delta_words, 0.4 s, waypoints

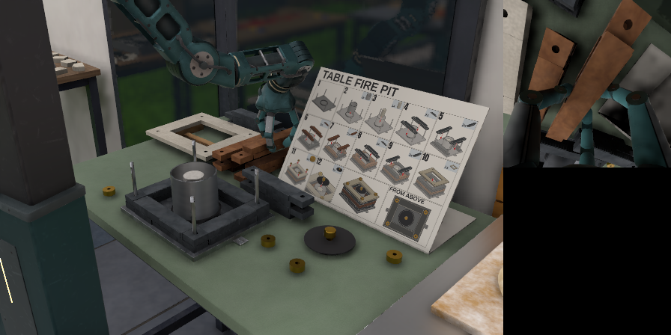R 54 533 1243, 0 100 0, 65 0 -76, 42, tips 0 -34 153, 23 13 151, -23 13 151. Base. Camera 603, -1 44 90, 100 2 0

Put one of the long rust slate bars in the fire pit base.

R left 37 up 86 near 32 tipaway 2 cw 7 tipright 2 close 15t500516495i493491496m506492496 B501500500
